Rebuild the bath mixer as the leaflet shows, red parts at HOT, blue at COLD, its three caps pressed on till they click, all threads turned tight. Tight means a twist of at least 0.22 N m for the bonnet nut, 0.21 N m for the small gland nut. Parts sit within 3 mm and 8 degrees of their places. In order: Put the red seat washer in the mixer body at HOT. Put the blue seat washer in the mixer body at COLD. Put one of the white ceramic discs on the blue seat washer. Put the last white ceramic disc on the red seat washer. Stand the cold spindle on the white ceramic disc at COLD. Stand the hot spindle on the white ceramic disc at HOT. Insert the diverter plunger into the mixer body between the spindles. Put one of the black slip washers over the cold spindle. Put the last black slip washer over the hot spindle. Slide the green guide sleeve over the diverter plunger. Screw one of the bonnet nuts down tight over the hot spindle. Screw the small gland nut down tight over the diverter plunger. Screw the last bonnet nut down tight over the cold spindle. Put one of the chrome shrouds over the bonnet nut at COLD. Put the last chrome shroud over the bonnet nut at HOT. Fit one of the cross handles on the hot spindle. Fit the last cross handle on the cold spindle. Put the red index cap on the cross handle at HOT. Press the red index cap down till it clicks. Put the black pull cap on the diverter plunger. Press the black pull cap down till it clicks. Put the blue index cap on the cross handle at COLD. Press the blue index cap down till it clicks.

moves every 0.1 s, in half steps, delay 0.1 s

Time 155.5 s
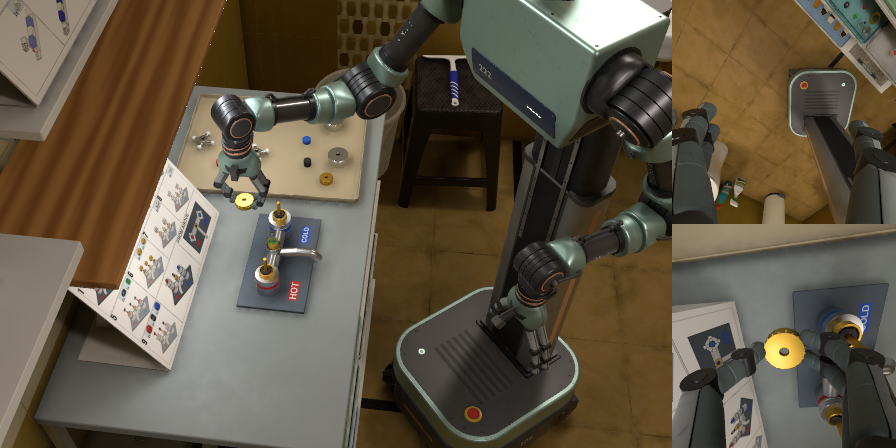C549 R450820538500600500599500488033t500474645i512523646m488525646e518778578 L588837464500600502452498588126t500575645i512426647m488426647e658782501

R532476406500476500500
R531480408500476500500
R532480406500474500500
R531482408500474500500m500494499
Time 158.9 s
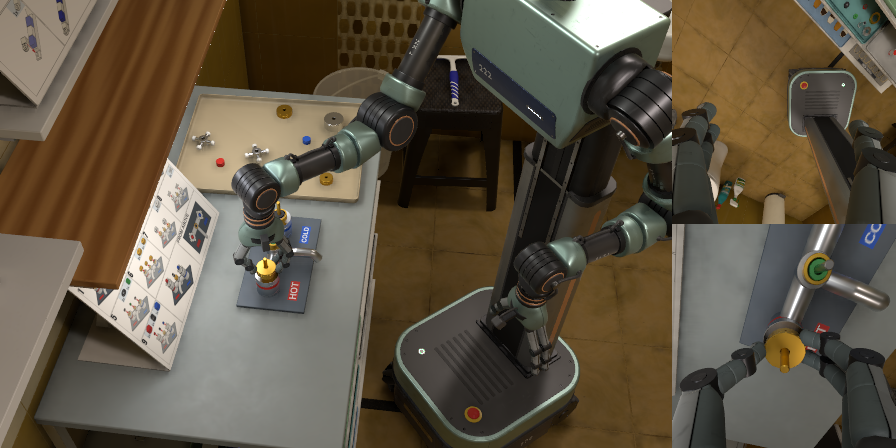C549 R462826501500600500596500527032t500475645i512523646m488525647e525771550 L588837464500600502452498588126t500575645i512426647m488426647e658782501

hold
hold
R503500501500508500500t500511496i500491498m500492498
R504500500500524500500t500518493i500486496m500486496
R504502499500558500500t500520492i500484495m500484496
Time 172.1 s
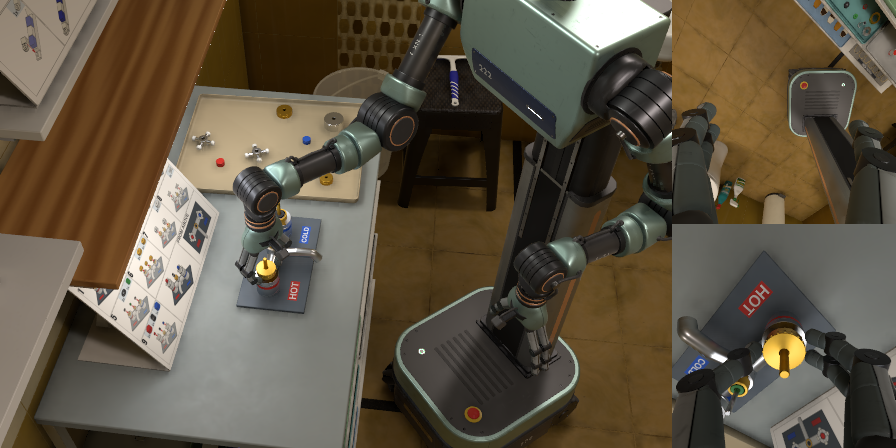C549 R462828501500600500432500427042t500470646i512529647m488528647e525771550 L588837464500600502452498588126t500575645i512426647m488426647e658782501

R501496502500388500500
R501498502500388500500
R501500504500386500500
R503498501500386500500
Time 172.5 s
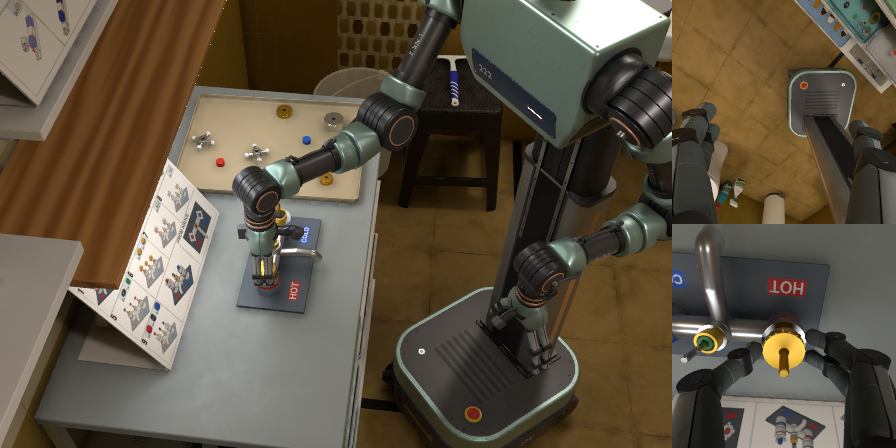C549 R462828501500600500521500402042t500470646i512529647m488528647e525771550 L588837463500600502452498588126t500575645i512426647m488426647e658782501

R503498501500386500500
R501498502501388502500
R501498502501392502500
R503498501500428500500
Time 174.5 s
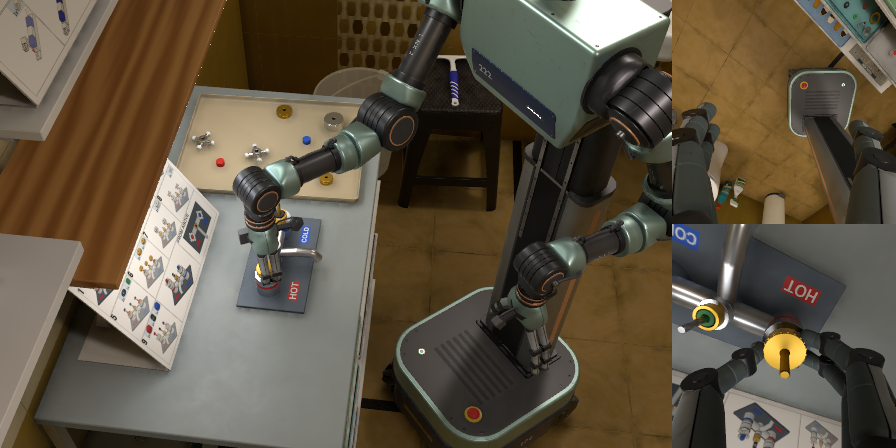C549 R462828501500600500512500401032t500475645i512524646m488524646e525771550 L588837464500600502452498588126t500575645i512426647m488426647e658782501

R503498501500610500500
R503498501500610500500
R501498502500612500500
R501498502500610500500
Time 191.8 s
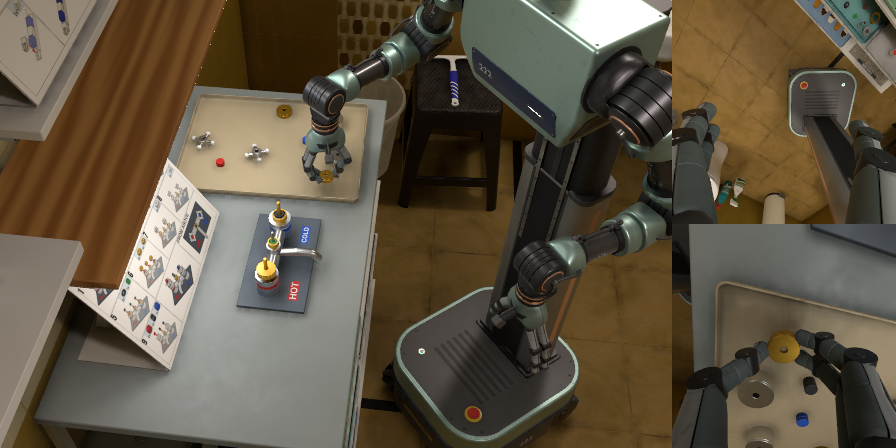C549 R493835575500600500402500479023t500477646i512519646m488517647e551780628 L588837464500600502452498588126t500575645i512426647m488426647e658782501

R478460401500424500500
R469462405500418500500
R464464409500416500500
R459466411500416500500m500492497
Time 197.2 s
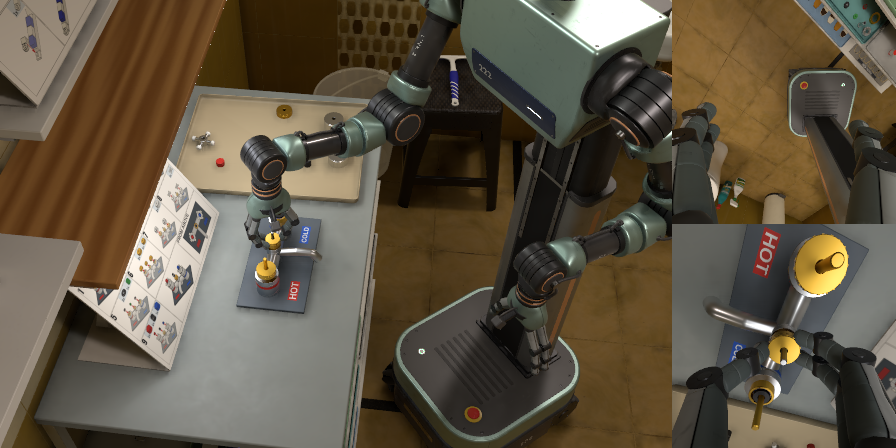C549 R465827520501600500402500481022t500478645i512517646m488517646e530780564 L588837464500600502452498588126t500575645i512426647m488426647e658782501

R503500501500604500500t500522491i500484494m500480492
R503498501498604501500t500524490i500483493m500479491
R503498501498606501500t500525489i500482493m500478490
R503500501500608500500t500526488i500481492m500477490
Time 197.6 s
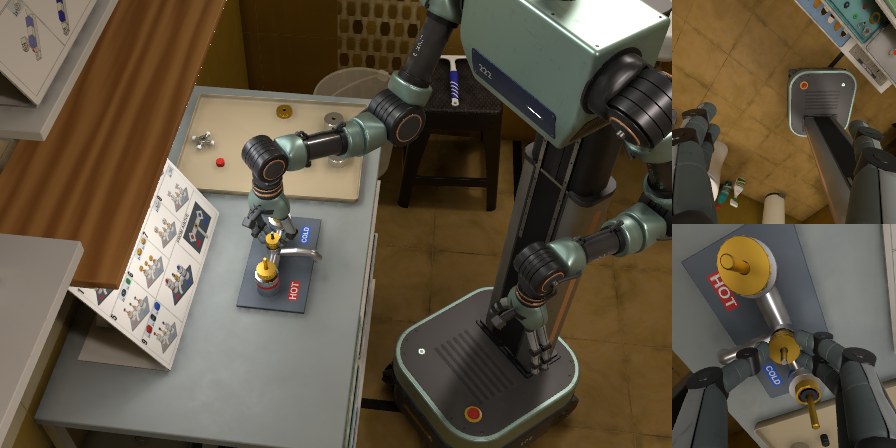C549 R465827520500600499423500564021t500479645i512517646m488517646e531781564 L588837464500600502452498588126t500575645i512426647m488426647e658782501

R503498501500606500500
R503498501500608500500t500528487i500480492m500476489
R503500501500606500500t500529486i500479491m500475488
R503498501500606500500
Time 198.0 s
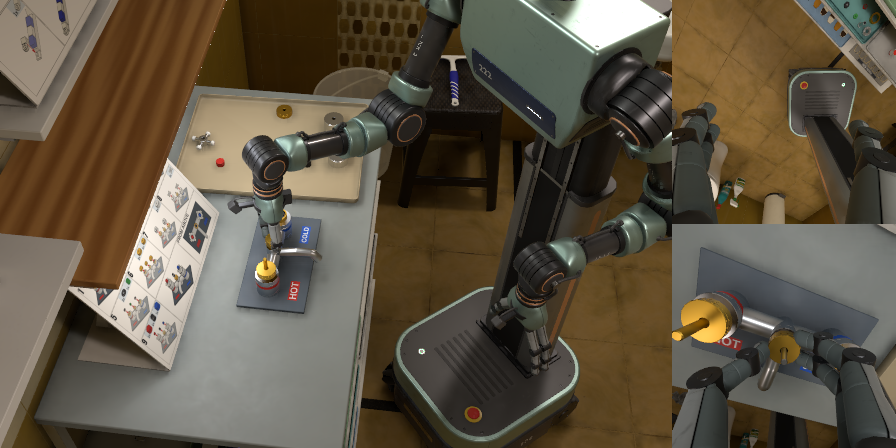C549 R465827520500600500493500600021t500479645i512517646m488517646e531781564 L588837464500600502452498588126t500575645i512426647m488426647e658782501

R503498501500606500500
R503498501500608500500
R503498501500600500500
R503498501498564501500
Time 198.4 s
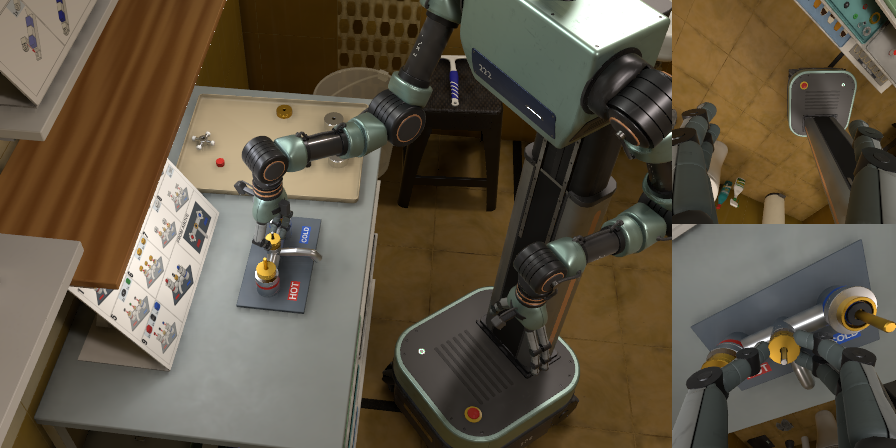C549 R465827520500600501564500577021t500479645i512517646m488517646e531781563 L588837464500600502452498588126t500575645i512426647m488426647e658782501

hold
R503498501500504500500
hold
hold
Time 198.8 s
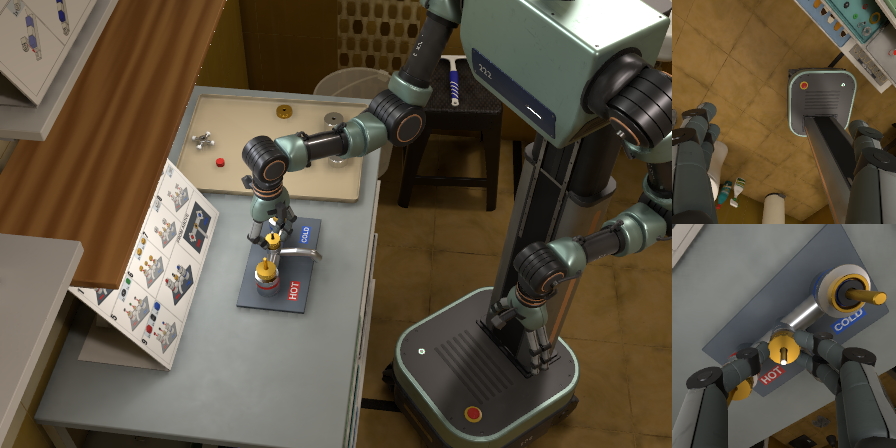C549 R465827520500600500572500569021t500479645i512517646m488517646e531781564 L588837464500600502452498588126t500575645i512426647m488426647e658782501

R503500501500498500500t500522491i500484494m500481492
R503500501500496500500t500508498i500494499m500493498
R503498501500486500500t500499500i500501500m500501500
R500500500500472500500t500498500i500502500m500502500
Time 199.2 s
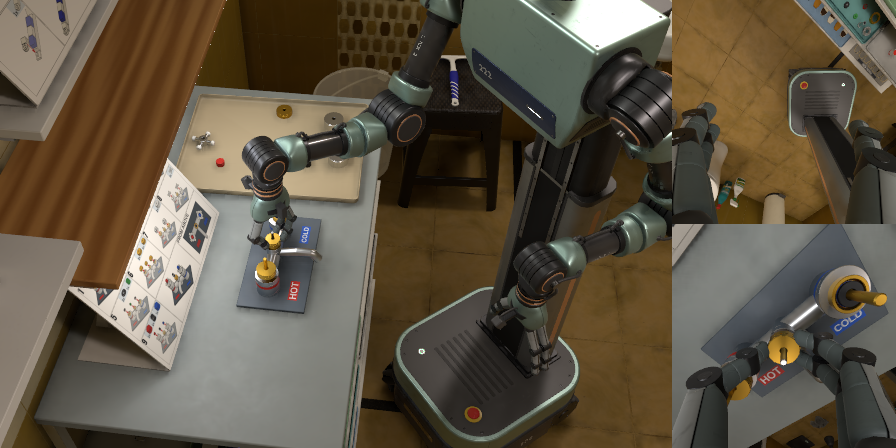C549 R465827520500600501570500571023t500477646i512517647m488517646e531781563 L588837464500600502452498588126t500575645i512426647m488426647e658782501

R500502500500436500500t500498500i500503500m500503500
R501502502500402500500t500498500i500503500m500503500
R501502502498388501500
R501500502498386501500
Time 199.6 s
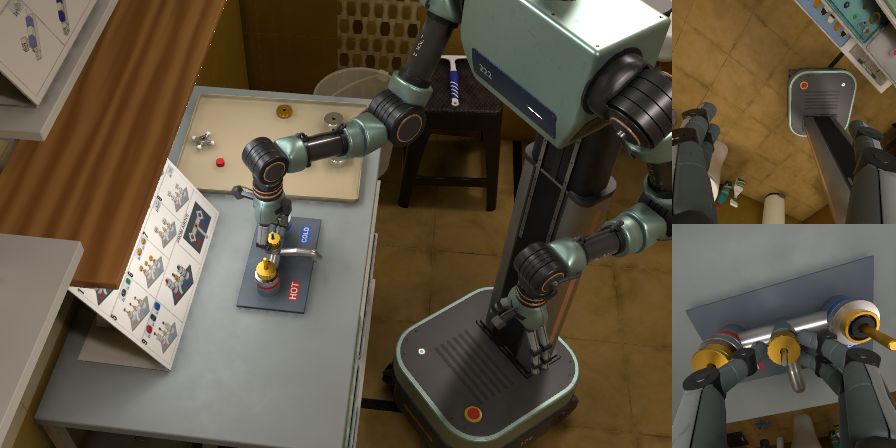C549 R465828520500600500512500599030t500474646i512521647m488521647e531781564 L588837464500600502452498588126t500575645i512426647m488426647e658782501

R501498502500388500500t500501500i500502500m500503500
R501496502500390500500
R501496502500390500500
R503498501500386500500i500501500
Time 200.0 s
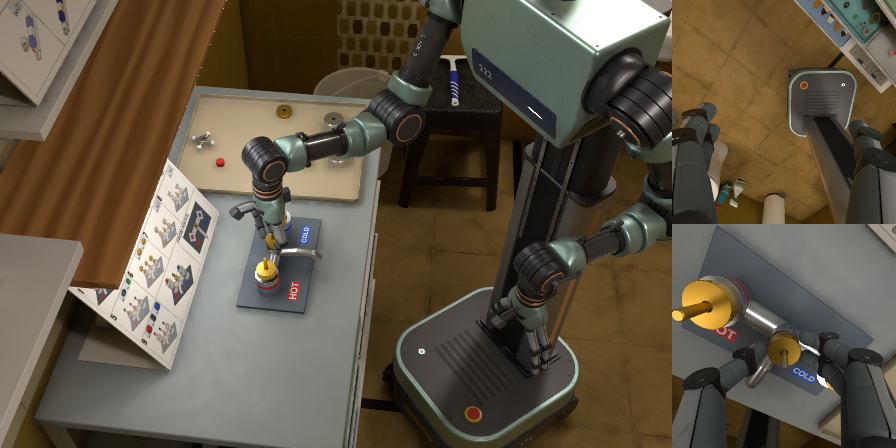C549 R465827520500600500434500575031t500475646i512523647m488524647e530781564 L588837464500600502452498588126t500575645i512426647m488426647e658782501

R503498501500390500500
R503498501500388500500
R501498502500388500500
R501498502500386500500
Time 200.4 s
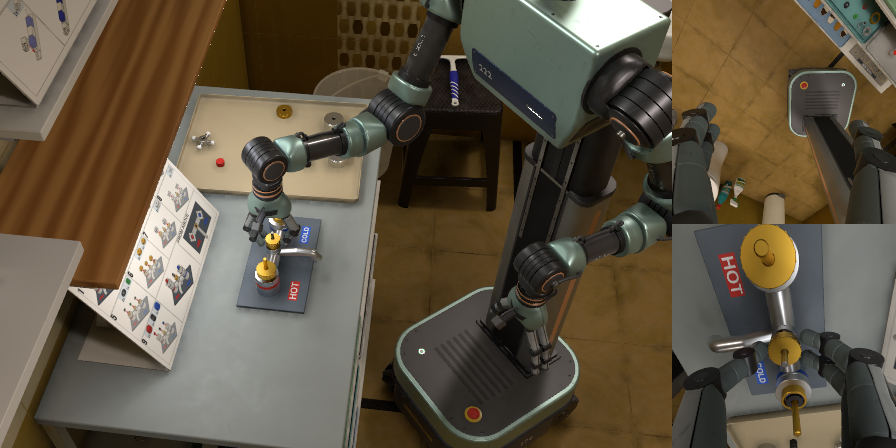C549 R465827520500600500400500502031t500475646i512524647m488524647e530781564 L588837464500600502452498588126t500575645i512426647m488426647e658782501

R501498502500390500500
R501498502500386500500
R503498501500388500500
R503500501500390500500
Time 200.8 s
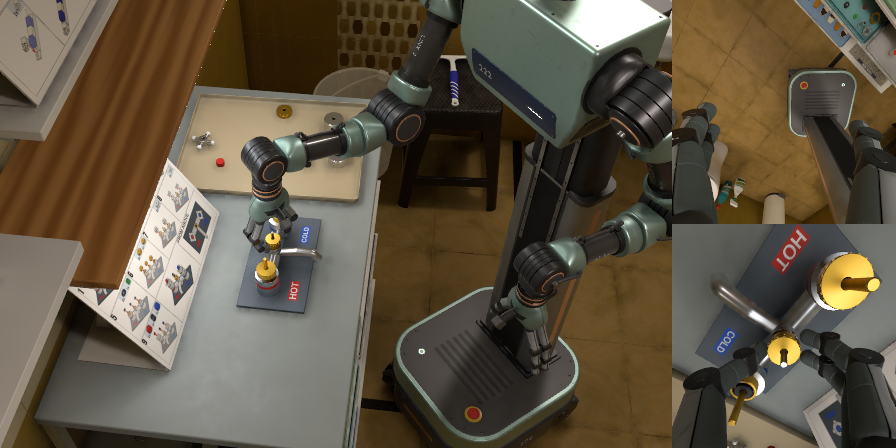C549 R465827520500600500432500427031t500475646i512524647m488524647e530781564 L588837464500600502452498588126t500575645i512426647m488426647e658782501

R503500501500390500500
R501498502500388500500
R501498502500386500500
R500498500500386500500
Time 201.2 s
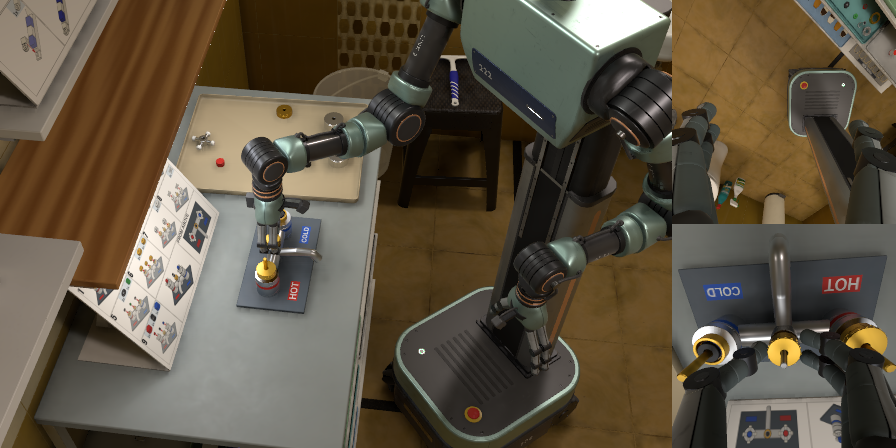C549 R465828520500600500497500400031t500475646i512524647m488524647e530781564 L588837464500600502452498588126t500575645i512426647m488426647e658782501

R501498502500388500500
R503498501500390500500
R503498501500388500500
R503498501500386500500
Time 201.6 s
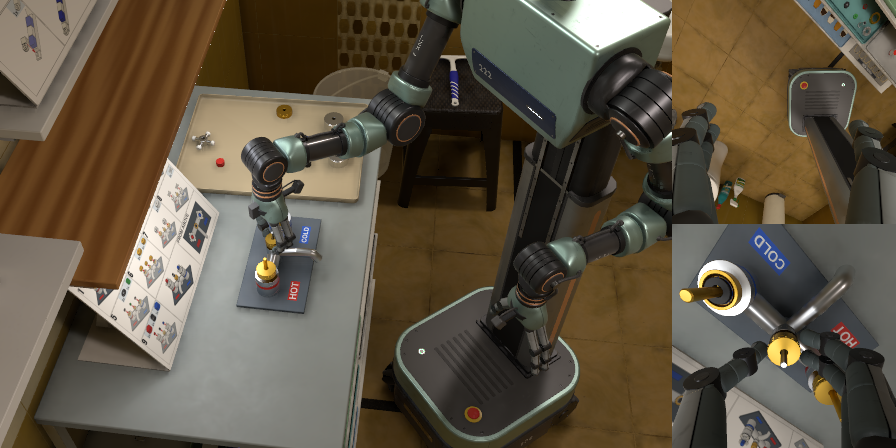C549 R465828520500600500579500439031t500475646i512524647m488524647e530781564 L588837464500600502452498588126t500575645i512426647m488426647e658782501

R501498502500394500500
R501498502500430500500
R500498500500474500500
hold
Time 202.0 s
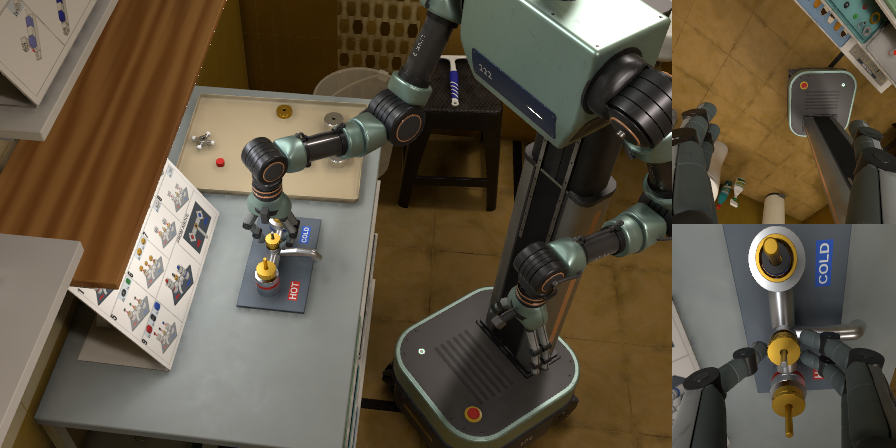C549 R465828520500600500599500487031t500475646i512524647m488524647e530781564 L588837464500600502452498588126t500575645i512426647m488426647e658782501

R503498501
Rt500505500i500496500m500497500
Rt500506500i500495500m500495500
R501498502500502500500t500501500i500495500m500495500
Rt500500499i500494500m500495500
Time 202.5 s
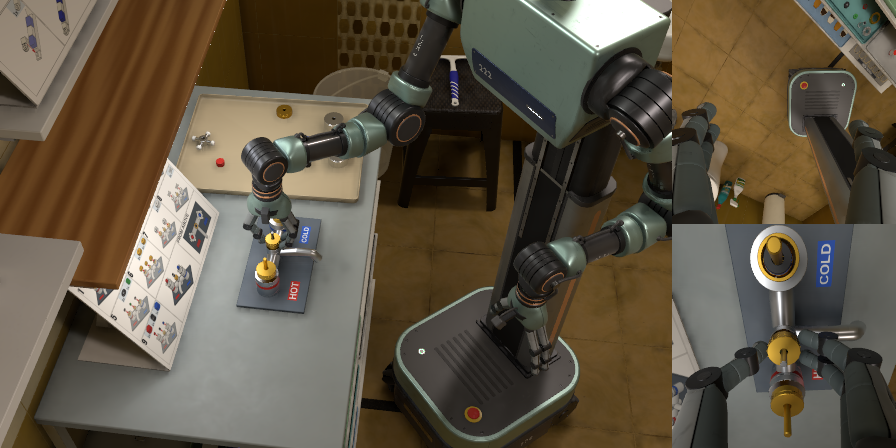C549 R465827520500600501599500487027t500477646i512521647m488522647e530781563 L588837464500600502452498588126t500575645i512426647m488426647e658782501

R503498501500504500500i500499500m500495500
R503498501500510500500t500513496i500493498m500493498
R501498502500518500500t500525491i500485494m500486495
R501498502500550500500t500533484i500478490m500479490
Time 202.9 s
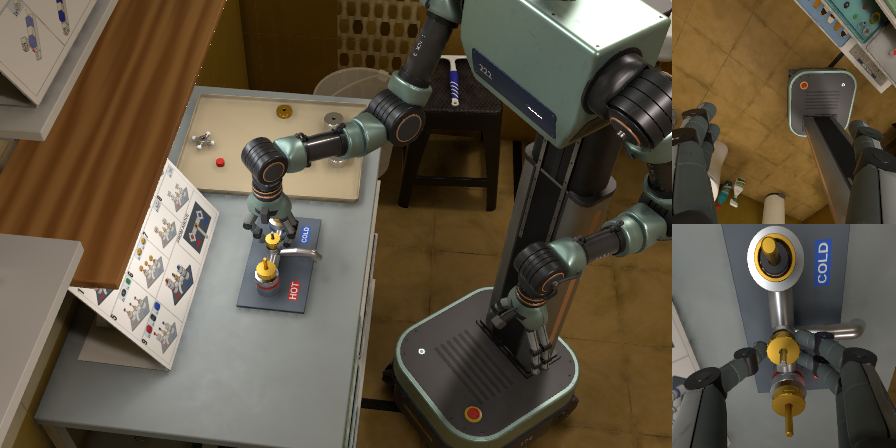C549 R465827520500600501598500481023t500478646i512518647m488518647e530780563 L588837464500600502452498588126t500575645i512426647m488426647e658782501

R503498501500586500500
R504498500501604502500i500477490m500478490
R504498500501610502500t500530485
R504498500498612501500
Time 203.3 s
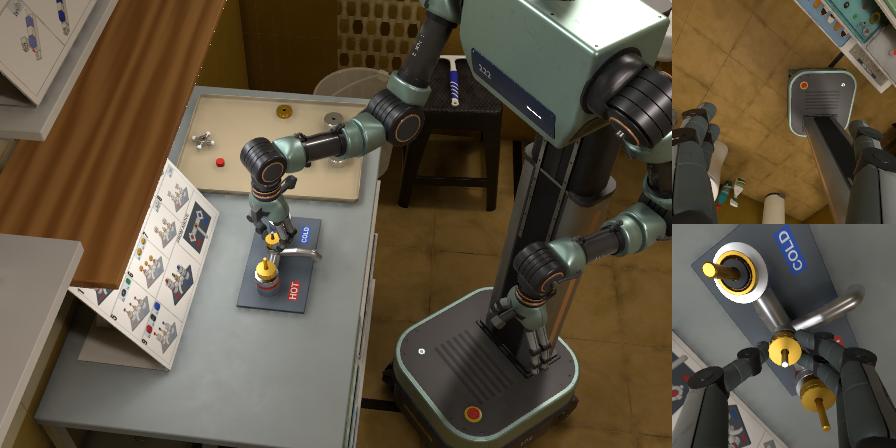C549 R465828520500600501575500434021t500480645i512518646m488518646e530780563 L588837464500600502452498588126t500575645i512426647m488426647e658782501

R503498501498610501500
R502498499500610500500
R502498499500608500500
R502498499500608500500
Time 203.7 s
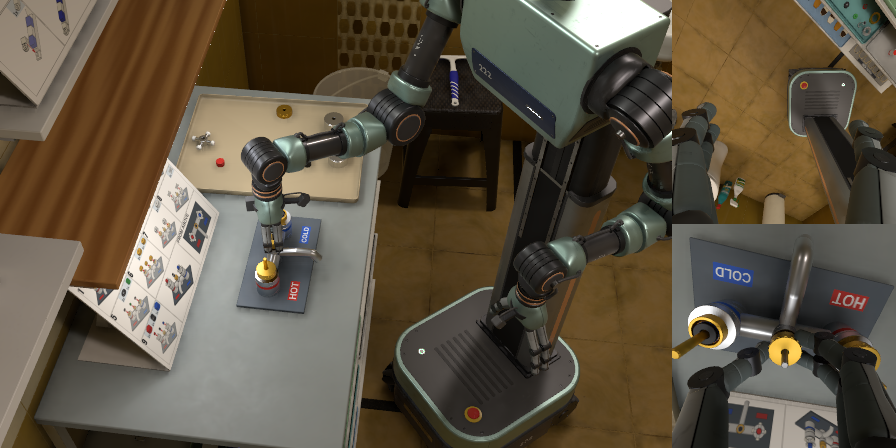C549 R465828520501600500493500400021t500480645i512518646m488518646e530781564 L588837464500600502452498588126t500575645i512426647m488426647e658782501

R502498499500610500500
R502498499500608500500
R502498499498608501500
R502498499498608501500
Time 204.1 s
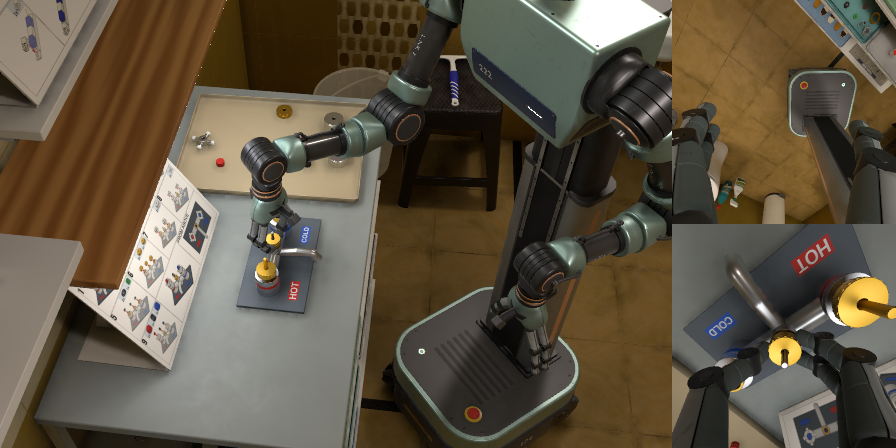C549 R465828520501600500422501437021t500480645i512518646m488518646e530781564 L588837464500600502452498588126t500575645i512426647m488426647e658782501

R500498500500608500500
R500498500500610500500
R500498500500610500500
R500498500500610500500
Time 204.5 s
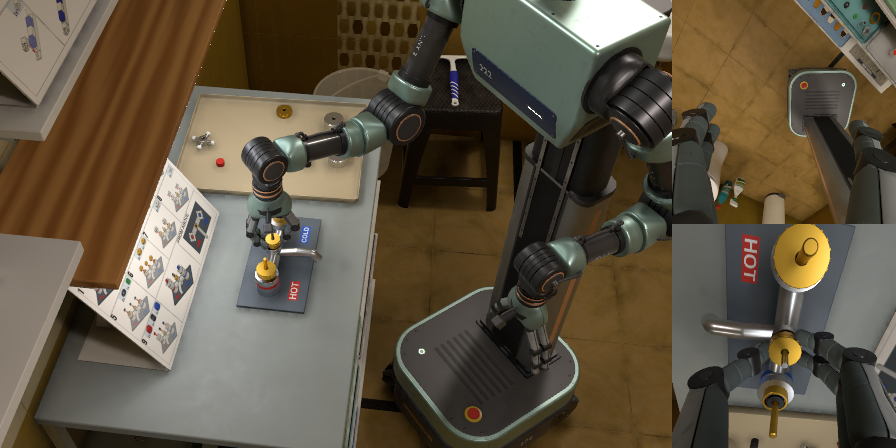C549 R465828520500600499400500503021t500480645i512518646m488518646e530781564 L588837464500600502452498588126t500575645i512426647m488426647e658782501

R500498500500610500500
R501498502500610500500
R501498502500608500500
R501498502500610500500
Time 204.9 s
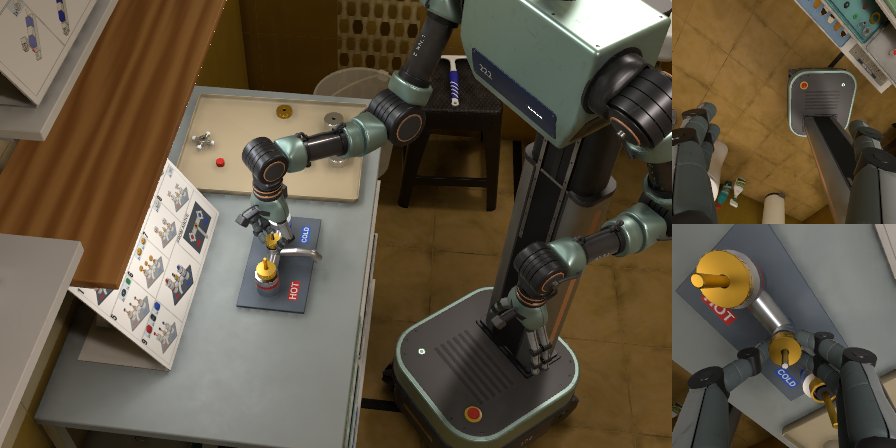C549 R465828520500600499442500581021t500480645i512518646m488518646e531781564 L588837464500600502452498588126t500575645i512426647m488426647e658782501

R501498502500608500500
R501498502500610500500
R501498502500610500500
R501498502500608500500
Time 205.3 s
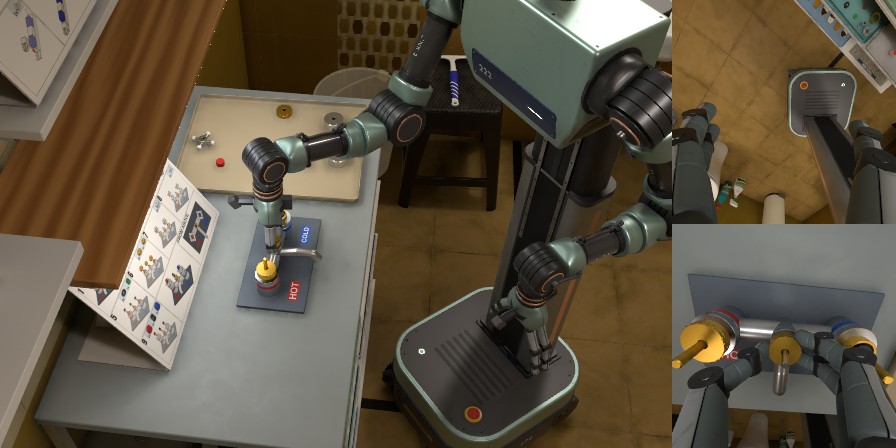C549 R465828520500600500509500600021t500480645i512518646m488518646e531781564 L588837463500600502452498588126t500575645i512426647m488426647e658782501

R501498504500604500500
R503498503500568500500
R503498503500526500500
hold
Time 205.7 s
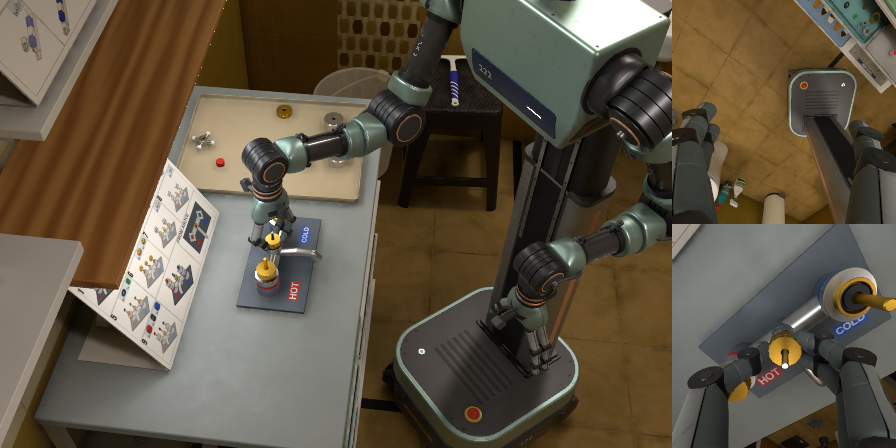C549 R465828520500600500572500570021t500480645i512518646m488518646e531781564 L588837463500600502452498588126t500575645i512426647m488426647e658782501

hold
R503498503500498500500t500524489i500481492m500482492
R503498503500496500500t500510497i500493498m500493498
R503498501500486500500t500499500i500501500m500501500
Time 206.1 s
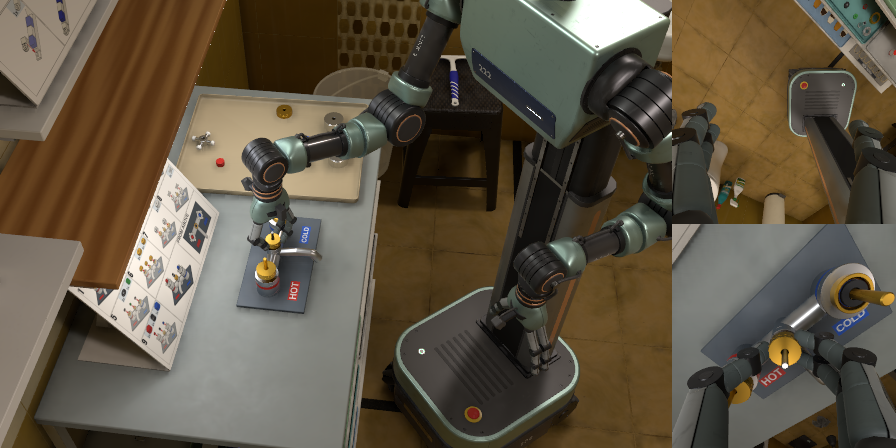C549 R465828520500600500572500570021t500480645i512518646m488518646e531781564 L588837463500600502452498588126t500575645i512426647m488426647e658782501

R503498501500470500500t500498500i500502500m500502500
R501498502500436500500t500498500i500503500m500503500
R501498502500406500500t500498500i500503500m500503500
R501498502500392500500m500503500
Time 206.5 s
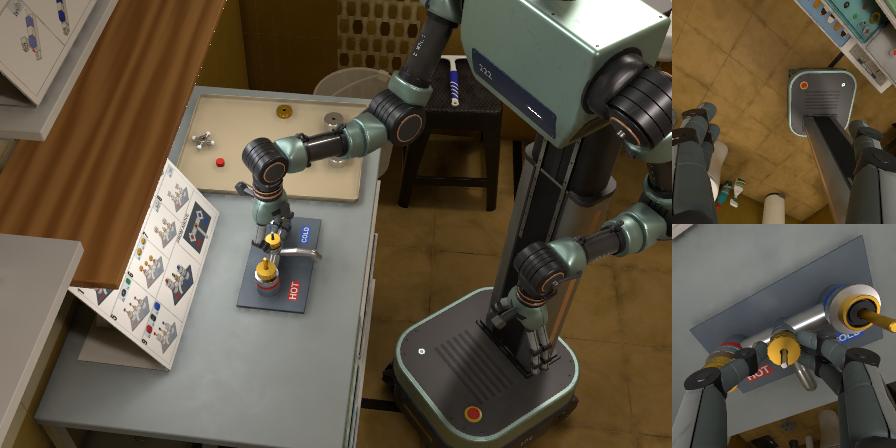C549 R465828520500600500543500590028t500476646i512521647m488521647e531781564 L588837464500600502452498588126t500575645i512426647m488426647e658782501

R503498501500388500500
R503498501500388500500i500502500m500502500
R501498502500388500500
R501498502500386500500
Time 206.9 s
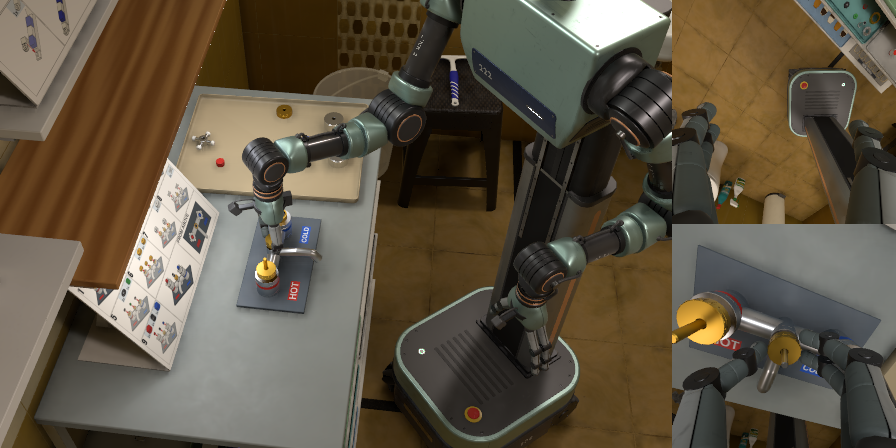C549 R465828520500600500452500588031t500475646i512524647m488523647e531781564 L588837464500600502452498588126t500575645i512426647m488426647e658782501

R501498502500388500500
R501498502500386500500
R503498501500386500500
R503498501500388500500
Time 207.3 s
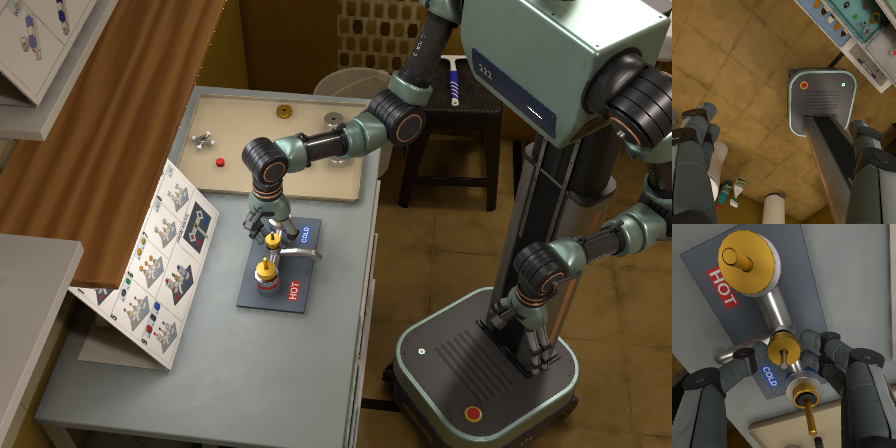C549 R465828520500600500406500533032t500475646i512524647m488524647e531781564 L588837464500600502452498588126t500575645i512426647m488426647e658782501

R503498501499386498500
R501498502499388498500
R500498500500386500500
R500498500500384500500
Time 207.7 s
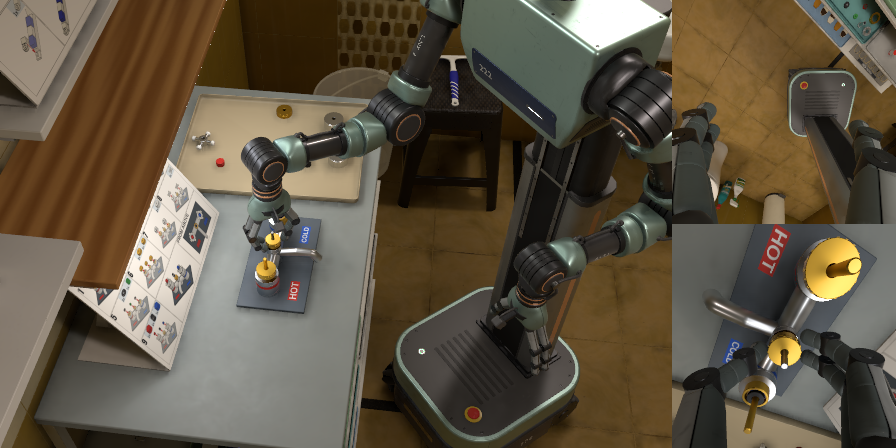C549 R465828520501600500412501452032t500475646i512524647m488524647e530781564 L588837464500600502452498588126t500575645i512426647m488426647e658782501

R503498501500386500500
R503498503500386500500
R503498501500388500500
R501498502500388500500
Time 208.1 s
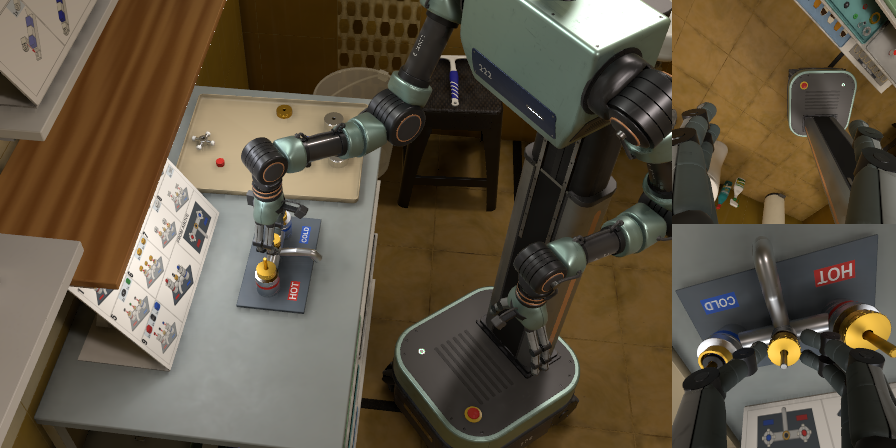C549 R465828520501600500480500402032t500475646i512524647m488524647e530781564 L588837464500600502452498588126t500575645i512426647m488426647e658782501

R501498502500388500500
R501498502500386500500
R501498502500388500500
R503498501500388500500
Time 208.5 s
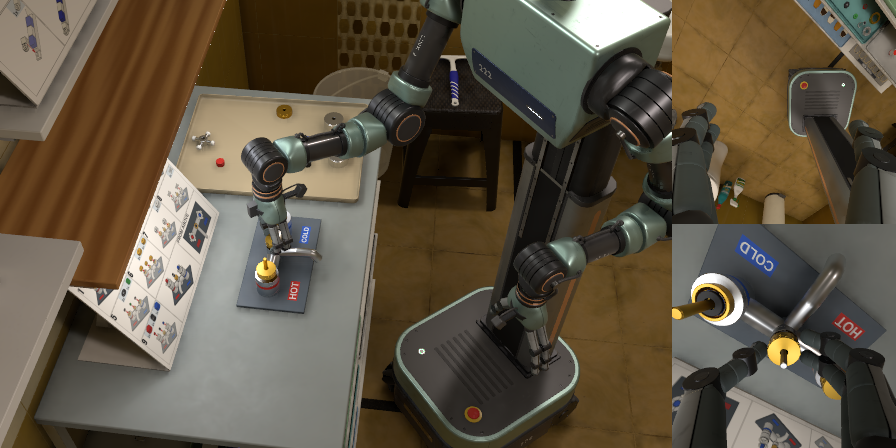C549 R465828520500600500559500419032t500475646i512524647m488524647e530781564 L588837464500600502452498588126t500575645i512426647m488426647e658782501

R503498501500386500500
R503498501500388500500
R500498500500426500500
R500498500500470500500
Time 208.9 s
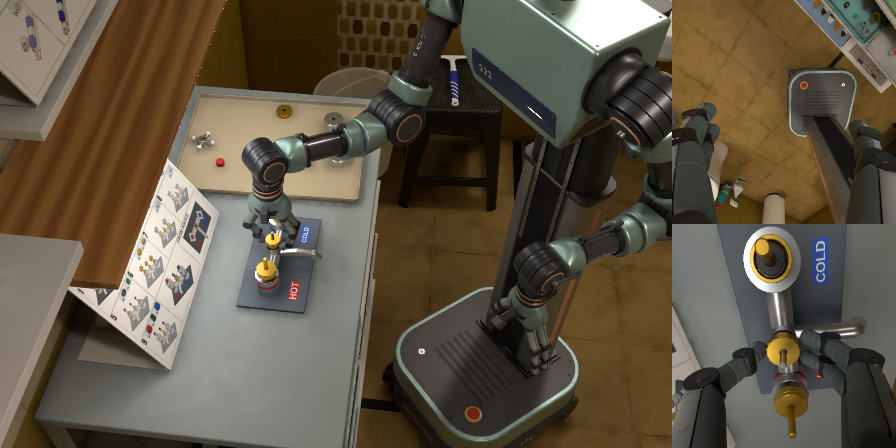C549 R465828520500600501599500487032t500475646i512524647m488524647e531781564 L588837464500600502452498588126t500575645i512426647m488426647e658782501

hold
hold
R503500501500502500500t500503500i500497500m500497500
Rt500506500i500494500m500495500
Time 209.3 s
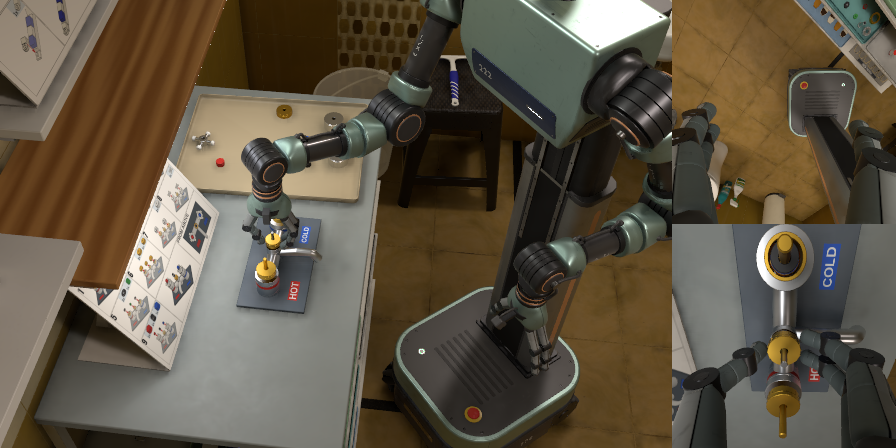C549 R465828520500600501600500493032t500475646i512524647m488524647e530781563 L588837464500600502452498588126t500575645i512426647m488426647e658782501

R501498502500504500500m500495500
Rt500500499i500494500m500495500
R503498503500508500500i500499499m500495500
R503498503500522500500t500513496i500491497m500492498
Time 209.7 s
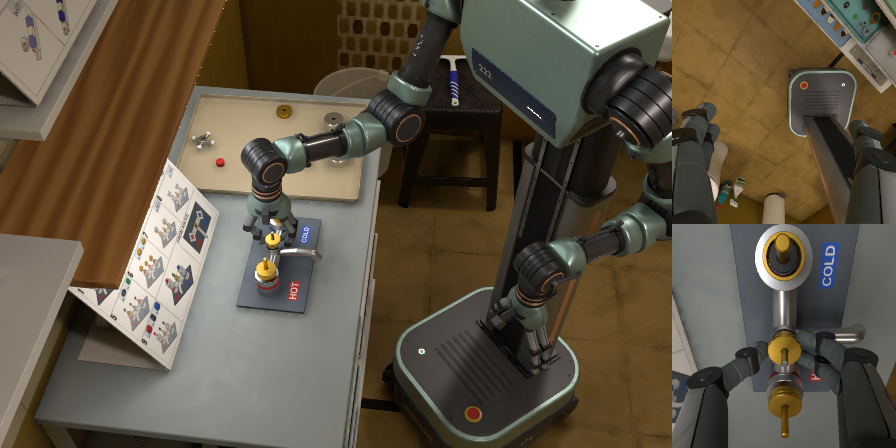C549 R465828520500600501600500491026t500477646i512520647m488519647e530780563 L588837464500600502452498588126t500575645i512426647m488426647e658782501

R501498502500558500500t500525490i500484494m500485494
R501498502500590500500t500527489i500484494m500484493
R503498501500606500500t500523491m500485494
R503498501501610502500m500485494
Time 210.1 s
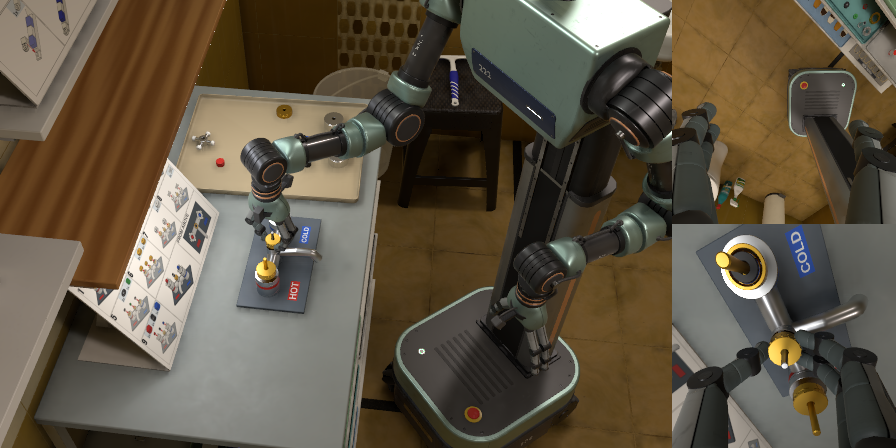C549 R465828520501600501583500445021t500479645i512518646m488518647e530780564 L588837464500600502452498588126t500575645i512426647m488426647e658782501

R503498501501612502500
R502498499498612501500
R502498499498610501500
R502498499500612500500t500523490i500484494m500484493
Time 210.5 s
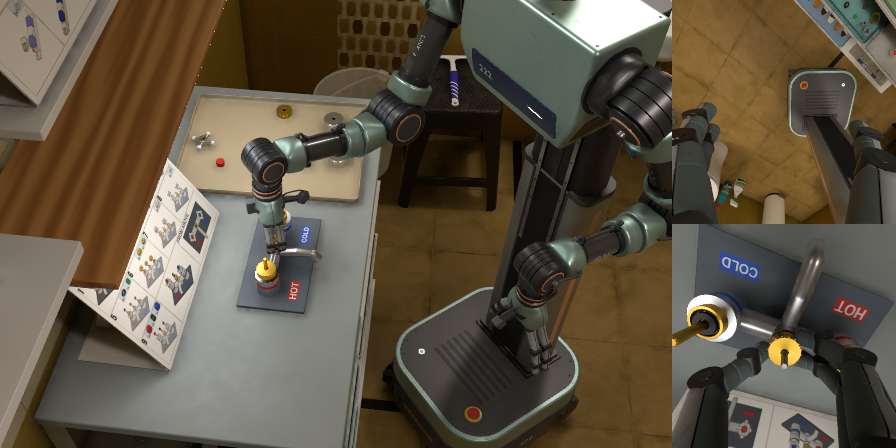C549 R465828520500600500516500401022t500479645i512518646m488518647e530781564 L588837464500600502452498588126t500575645i512426647m488426647e658782501

R502498499500612500500t500525489i500483493m500482492
R502498499500610500500
R502498499498608501500t500526488i500482493
R500498500498612501500t500529486i500480492m500480491
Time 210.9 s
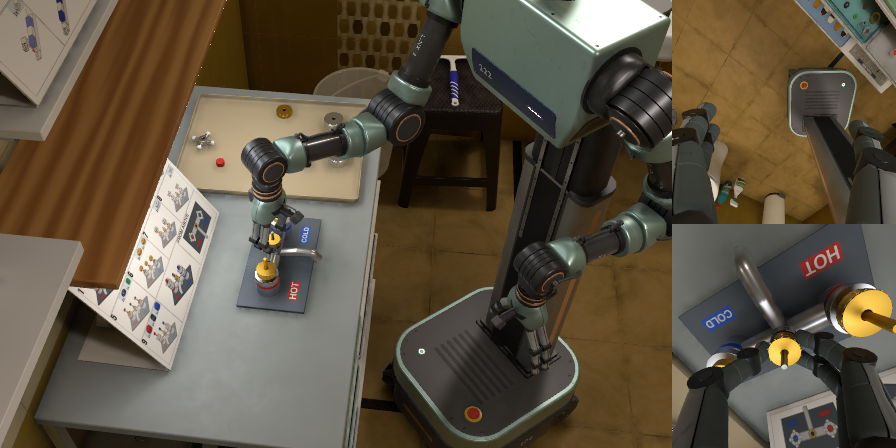C549 R465828520501600500438501421021t500479645i512518646m488518646e530781564 L588837464500600502452498588126t500575645i512426647m488426647e658782501

R500498500500612500500t500530485i500479491m500478490
R500498500500608500500
R500498500500612500500
R501498502500610500500
